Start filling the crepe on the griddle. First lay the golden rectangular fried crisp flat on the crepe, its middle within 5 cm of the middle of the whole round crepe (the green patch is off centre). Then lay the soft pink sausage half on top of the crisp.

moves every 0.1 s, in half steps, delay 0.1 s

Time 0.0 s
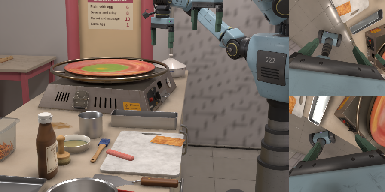C515 R521559699500600499440500580110e564517759 L558534622500600499440501580110e626506610

hold
R499512503497500503500
R498530505495500509500
R497544508491500514500
R495548504483500522500
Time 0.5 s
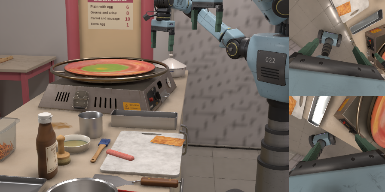C515 R521563699495600497440500580110e564519761 L558534622500600499440501580110e626506610

R496550500478500526500
R494552496479500528500
R494546491482500524500e488618535
R497534486486498519500e492586518
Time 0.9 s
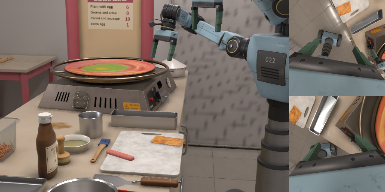C515 R519576699474595480440500580110e563546775 L558534622500600499440501580110e626506610

R499526486490498517500e511534517
R498524490489500515500e532488522
R497530488486500519500
R497540477482500524497
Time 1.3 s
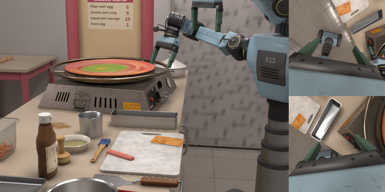C515 R519581697464589473440500580110e566549778 L558534622500600499440501580110e626506610

R500548457481502523500
R503556436487506516500
R502554428493512509500
R500540431497520503500e403640429
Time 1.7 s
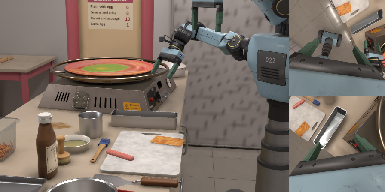C515 R518594684449579466444500583107e562556775 L558534622500600499440501580110e626506610

R501528433498524501497e410640404
R502522419500528500500e413614373
R503520406500532500500e420590349
R505516399500532500500e436562340
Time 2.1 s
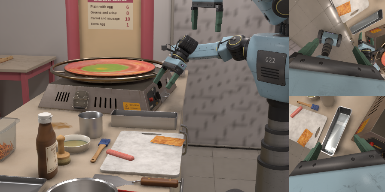C515 R519599666443579477463501593104e543582749 L558534622500600499440501580110e626506610

R509516398500534500500e451526345
R509516399501534502500e463492353
R509518399501534502500e475472361
R510522401500534500500e487464370
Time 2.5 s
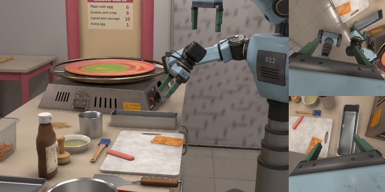C515 R520603644439579493489500599104e534582716 L558534622500600499440501580110e626507610

R508524402499534498500e499464378
R510532406499532498500e511466382
R510542408500532500500e521462384
R511554414500532500500e530470391
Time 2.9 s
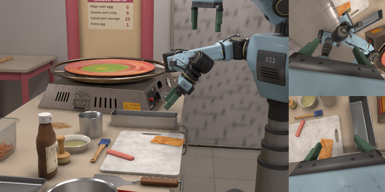C515 R522608625439579508512499599104e535576695 L558534622500600499440501580110e626506610

R510566423499532498500e539484398
R506572439497524499500e538494418
R504572455497514499500e533514444
R503564471497506497500e525528464
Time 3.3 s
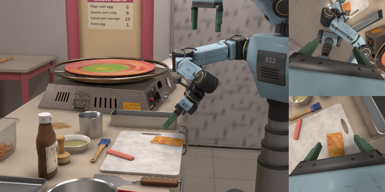C515 R523623609441578521534500594104e545573670 L558534622500600499440501580110e626506610

R502554482499502496500e517526478
R501536491
R500522496
R501512497
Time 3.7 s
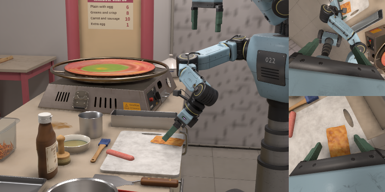C515 R523631606442579522535500594104e547576667 L558534622500600499440501580110e626507610

hold
hold
R500502500500500500497
R499504503500500500496
R497506503
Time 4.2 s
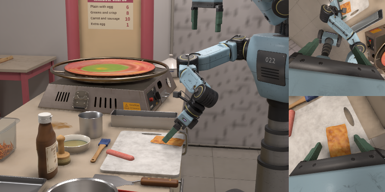C515 R523633606442579522535500594100e547577667 L558534622500600499440501580110e626507610

R496508506500500500497
R496510506
R496510506500500500497
R497510503
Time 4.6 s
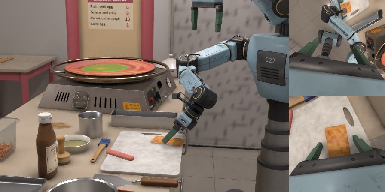C515 R522635607442579521535500594094e547578668 L558534622500600499440501580110e626507610

R499508503500500500497
R498508501
R498508501500500500497
R500510500
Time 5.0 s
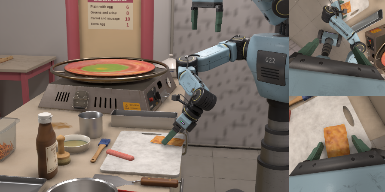C515 R522636607442579521535500594091e547579669 L558534622500600499440501580110e626507610

R502510499
R500500500
hold
hold
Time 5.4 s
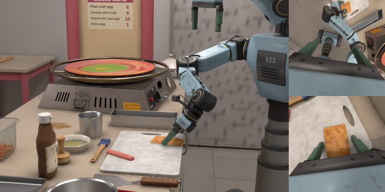C515 R522637607442579521535500594088e547579669 L558534622500600499440501580110e626507610

hold
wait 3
R500498500500500500497
hold
hold
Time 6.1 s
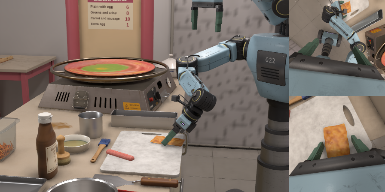C515 R522637608442579521535500594085e547579669 L558534622500600499440501580110e626507610

R500500500500500500497
hold
R500500500500500500497
hold
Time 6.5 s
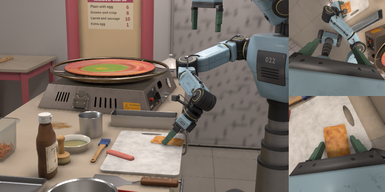C515 R522636607442579521535500594082e547579669 L558534622500600499440501580110e626507610

R500500500500500500497
hold
R500500500500500500497
hold
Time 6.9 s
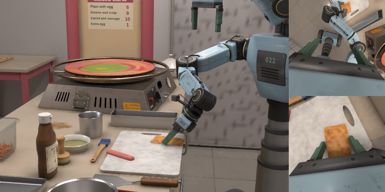C515 R522636607442579521535500594074e547579669 L558534622500600499440501580110e626507610

hold
R500498500
R500492500
R500482500
R500470500
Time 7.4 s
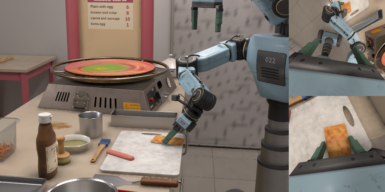C515 R522635607442579521535500594073e547578669 L558534622500600499440501580110e626507610

R500464500
R500464500
R500470500
R500484500
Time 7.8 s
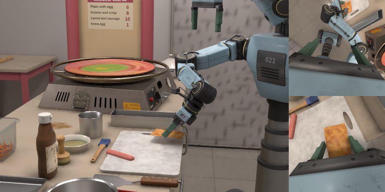C515 R522628608442579521535500594073e546576669 L558534622500600499440501580110e626507610

hold
hold
R492484518
R484468541
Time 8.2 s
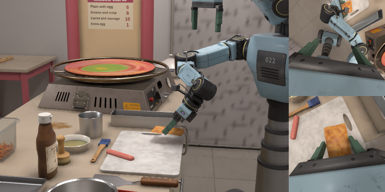C515 R522626608442579521535500594073e545575669 L558534622500600499440501580110e626507610

R475458562e464468560
R471456574e461450574
R467454584e462446584
R465456589502500499500e470444587
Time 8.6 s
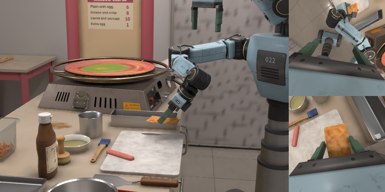C515 R516617622442579521534501594073e536565687 L558534622500600499440501580110e626506610

R464456592e476454591
R464456592e483464597
R464458592500498500500
R464460594
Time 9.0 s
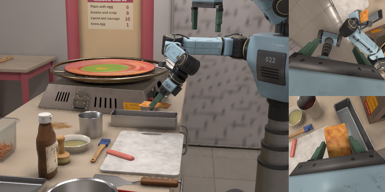C515 R508607643442579520534500594073e532556708 L558535622500600499440501580110e626507610

R464458594
R464456592502500499500
R464458592e516484593
R464458592e520488589
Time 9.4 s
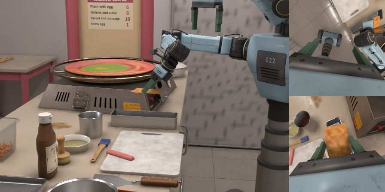C515 R502599661442579520533500595073e533554724 L558534622500600499440501580110e626507610

R462460593e525492585
R462464595501498502500
R463468597
R461472597
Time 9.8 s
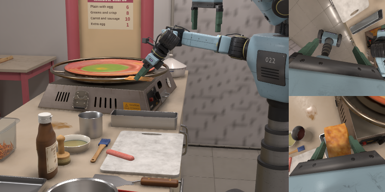C515 R493589684441579519531500595073e541553749 L558534622500600499440501580110e626507610

R461476597502500499500
R461480597
R460484600
R460488600
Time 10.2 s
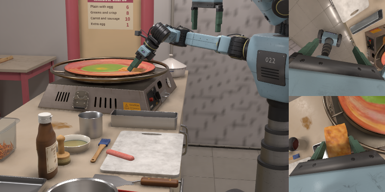C515 R484584706442579519531500595073e549557763 L558534622500600499440501580110e626507610

R460492600500498500500
R460496600
R461498602
R461500602
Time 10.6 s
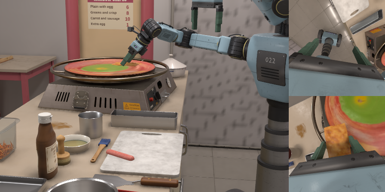C515 R475583729442579518530500595073e557560772 L558534622500600499440501580110e626507610

R462504599503500501500
R462508599503498501500
R463510601
R463514601
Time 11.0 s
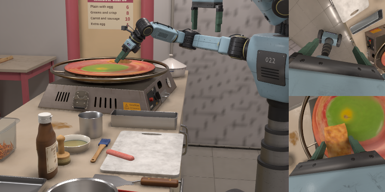C515 R468584748441579518529500596073e561562775 L558534622500600499440501580110e626507610

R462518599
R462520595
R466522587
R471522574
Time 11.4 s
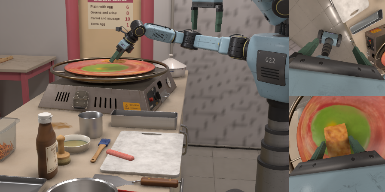C515 R459588773441579518529500596073e562562776 L558534622500600499440501580110e626507610

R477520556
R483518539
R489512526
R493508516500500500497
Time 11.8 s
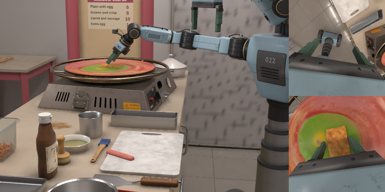C515 R454593784441579518529500596073e560562774 L558534622500600499440501580110e626507610

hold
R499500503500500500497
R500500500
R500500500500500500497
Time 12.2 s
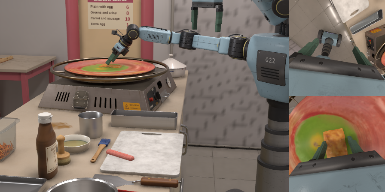C515 R454593786441579518529500596067e560562774 L558534622500600499440501580110e626507610

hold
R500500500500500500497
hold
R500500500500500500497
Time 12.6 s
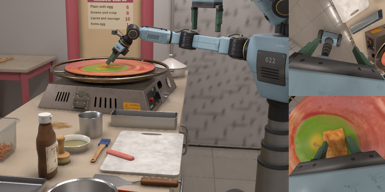C515 R454593786441579518529500596061e560562774 L558534622500600499440501580110e626507610

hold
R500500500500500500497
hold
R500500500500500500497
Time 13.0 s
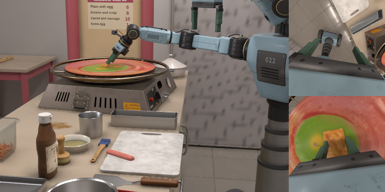C515 R454593786441579518529500596055e560562774 L558534622500600499440501580110e626507610

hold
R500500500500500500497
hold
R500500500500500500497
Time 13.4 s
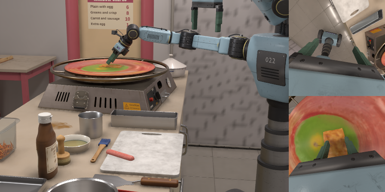C515 R454593786441579518529500596049e560562774 L558534622500600499440501580110e626507610

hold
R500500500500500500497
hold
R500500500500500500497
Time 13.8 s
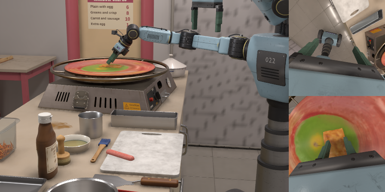C515 R454593786441579518529500596043e560562774 L558534622500600499440501580110e626507610

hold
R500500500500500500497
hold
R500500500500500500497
